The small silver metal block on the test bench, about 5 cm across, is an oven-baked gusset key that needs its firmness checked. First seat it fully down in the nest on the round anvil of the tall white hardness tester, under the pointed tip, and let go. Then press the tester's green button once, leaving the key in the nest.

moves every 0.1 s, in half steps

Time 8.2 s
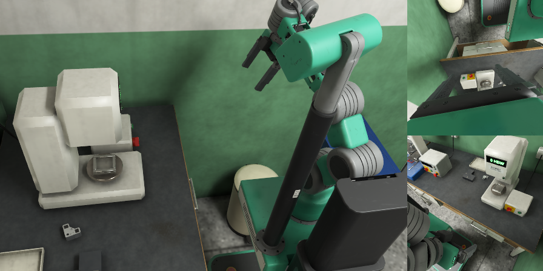C545 R557693513460591493527504404110e601658444

hold
R496502497500496498500
R491506494503490495500
R481516484507478485500e500504492
R468524475513466478500e501500486
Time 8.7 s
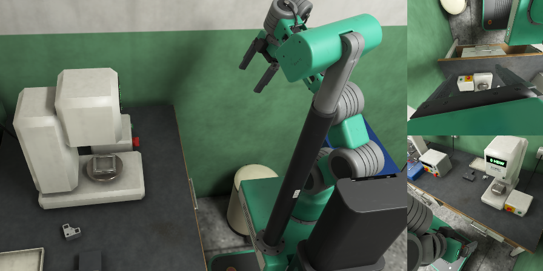C545 R554695511466594492536505407110e601658443

R456534465518452471500e505498476
R445538458521440468500
R440544453525432466500
R437544450527430469500
R435546448528428473500
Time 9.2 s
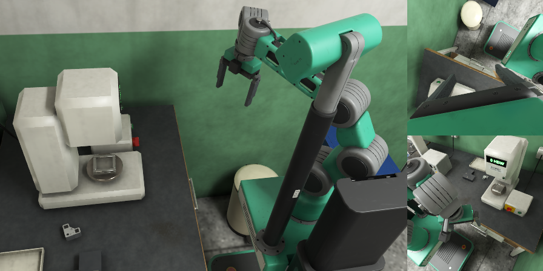C545 R541705501495600501578504438110e602653438

R435544448527428479500
R431544449526424481500
R427544446526424483500
R424546444525422487500
R422546441524424491500
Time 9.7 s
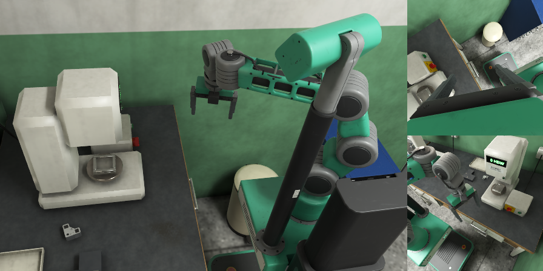C545 R524716488503597523600498495110e601646437

R421546439524422495500
R415548438523422498500
R411552435522422502500
R408552430519420506500
R403556425519420508500
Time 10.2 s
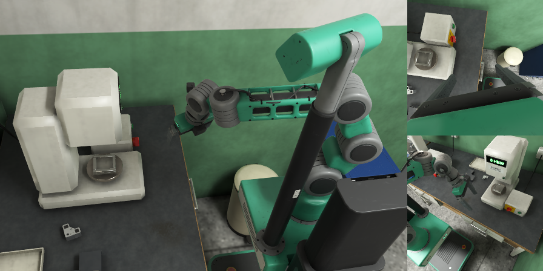C545 R503728473484591537583492555110e601648436

R395556422516420511500
R392558419513422517500
R390558417509422518500
R391560415506426522500
R388560416503430523500
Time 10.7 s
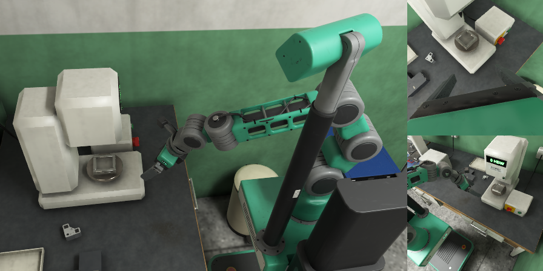C545 R478742453452584526536491593110e596650435

R388558418501434525500
R388558420499436526462
R385558422494440527500
R385558426492444527500
R385554432491452525500
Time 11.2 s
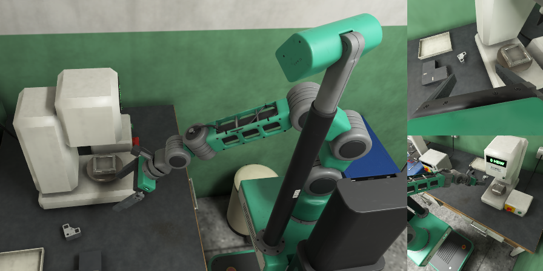C545 R451756434431572496489495599106e580657436

R388552440489456524500
R394546450487462522500
R400542461488466520500
R412534472488474518500
R426530481491478514500
